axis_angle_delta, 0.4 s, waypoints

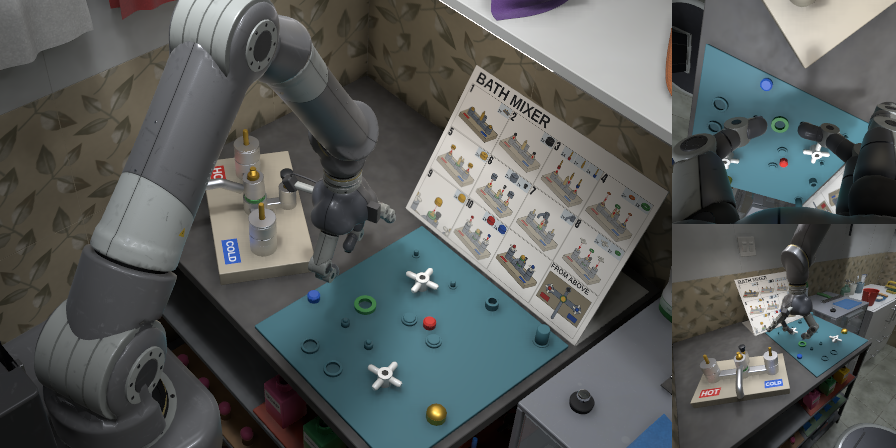R 563 156 93, -1 0 -100, 94 35 -1, 38, tips 0 -34 163, 30 119 162, 0 27 158, -30 122 159. Base. Camera -219 -719 1343, 47 53 -71, 75 -66 0

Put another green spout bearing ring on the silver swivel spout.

position: 1.3 -5.1 -2.9; rotation: 0.01 -0.02 1.00 20.2; gripper: 4.7; thumb: 0.0 -0.3 -0.5; index: 0.0 0.6 -0.6; middle: 0.0 0.7 0.2; ring: 0.0 0.2 -0.2
base: 0.0 0.0 0.0
